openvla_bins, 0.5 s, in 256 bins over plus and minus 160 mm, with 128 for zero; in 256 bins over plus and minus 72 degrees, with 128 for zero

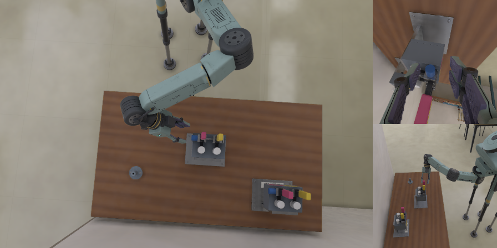R -16 33 956, 59 30 75, 6 -94 32, 50. Base. Camera 1146, 0 -12 -99

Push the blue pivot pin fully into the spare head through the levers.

92 94 153 130 128 131 127 128 128 128
